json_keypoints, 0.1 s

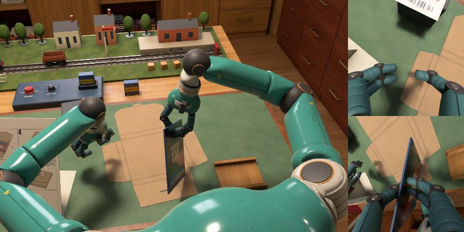R 479 -64 188, 6 24 -97, -49 -84 -24, 0, tips 0 -9 145, 12 9 146, -12 7 144. L 612 162 71, 35 4 -94, 28 -96 6, 31, tips 0 25 129, 12 -24 130, -12 -23 131. Base. Camera -270 212 920, 72 -26 -65, -35 -94 0
{"right": {"points": [471.4, -92.9, 303.8, 483.7, -55.9, 189.9, 473.8, -72.6, 185.2], "thumb": [0.0, -8.7, 144.7], "index": [11.5, 9.3, 145.6], "middle": [-11.5, 7.5, 144.1]}, "left": {"points": [569.8, 156.8, 183.4, 619.2, 137.4, 72.8, 604.8, 186.6, 69.7], "thumb": [0.0, 25.0, 129.5], "index": [11.5, -23.9, 130.4], "middle": [-11.5, -23.2, 130.8]}, "base": [0.0, 0.0, 0.000]}

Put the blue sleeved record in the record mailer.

{"right": {"points": [469.0, -84.4, 297.4, 487.0, -52.2, 182.7, 479.9, -70.4, 178.3], "thumb": [0.0, 20.6, 125.5], "index": [11.5, -12.7, 134.4], "middle": [-11.5, -10.1, 136.3]}, "left": {"points": [570.5, 156.7, 183.3, 619.9, 137.1, 72.6, 605.4, 186.7, 69.5], "thumb": [0.0, 24.8, 129.4], "index": [11.5, -24.3, 130.6], "middle": [-11.5, -23.2, 131.0]}}
